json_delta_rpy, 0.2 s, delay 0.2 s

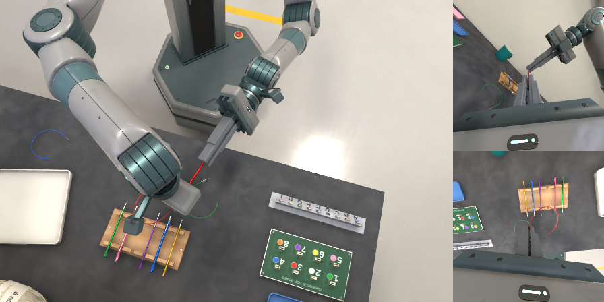R 750 -442 1023, 0 0 -100, -86 -50 0, 2. L 690 -336 1015, 50 -86 0, -41 -24 88, 4. Camera 947 -422 1775, -31 17 -94, 48 88 0

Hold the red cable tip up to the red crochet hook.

{"right": {"grip": 0.00}, "left": {"position": {"x": -0.4, "y": 0.1, "z": 0.0}, "rotation": {"roll": -12.1, "pitch": 19.9, "yaw": -2.3}, "grip": 0.00}}
